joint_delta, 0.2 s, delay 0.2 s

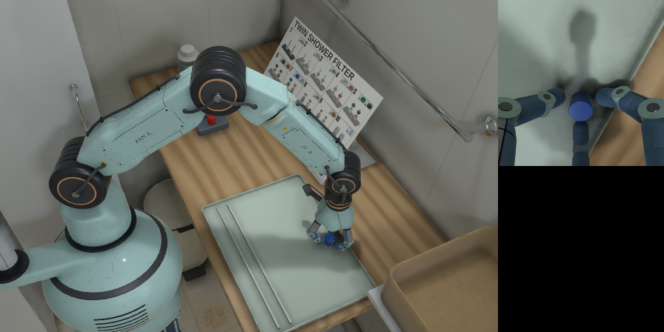R joints 108 49 91 10 43 -21, -203 -533 873, -1 -1 -100, -8 -100 1, 37, tips 0 -27 146, 22 14 146, -23 13 146. Torso joints 278. Base. Camera -811 -107 1950, 63 -22 -75, -32 -95 1

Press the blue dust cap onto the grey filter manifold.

R500500500500500500492t500505500i497498500m504498500 B500500500
